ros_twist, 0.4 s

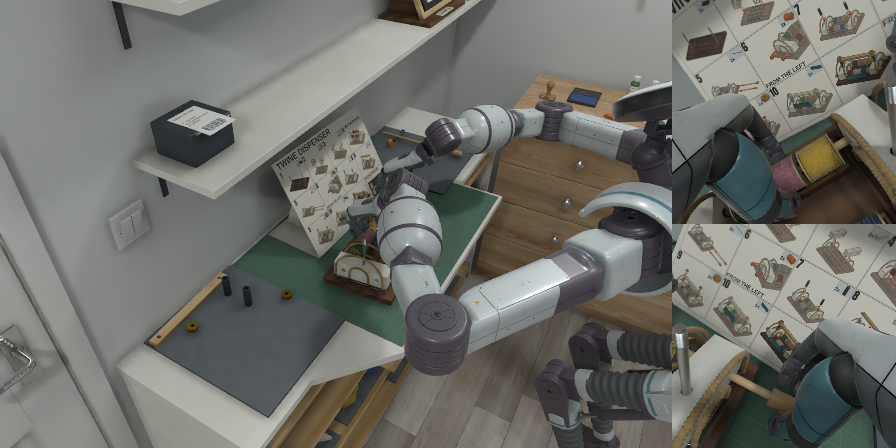R 757 185 58, -7 15 -99, 93 36 -1, 31, tips 21 33 153, 30 84 155, 6 84 154. L 687 384 59, 0 0 -100, -95 -30 0, 21, tips 21 -30 153, 22 -87 154, 9 -56 79. Base. Camera -92 1229 1034, 57 -53 -63, -69 -73 -1

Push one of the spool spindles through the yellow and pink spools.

right_twist: {linear: {x: -0.003, y: 0.003, z: 0.000}, angular: {x: 0.00, y: 0.00, z: 0.00}}
right_gripper: {position: 0.031}
right_thumb: {thumb_x: 0.000, thumb_y: 0.000, thumb_z: 0.000}
right_index: {index_x: 0.000, index_y: 0.000, index_z: 0.000}
right_middle: {middle_x: 0.000, middle_y: 0.000, middle_z: 0.000}
left_twist: {linear: {x: -0.006, y: 0.006, z: 0.068}, angular: {x: 0.00, y: 0.00, z: 0.00}}
left_gripper: {position: 0.022}
left_thumb: {thumb_x: -0.005, thumb_y: 0.021, thumb_z: 0.004}
left_index: {index_x: -0.003, index_y: -0.021, index_z: 0.004}
left_middle: {middle_x: 0.000, middle_y: 0.002, middle_z: 0.001}
cmd_vel: {linear: {x: 0.000, y: 0.000}, angular: {z: 0.000}}
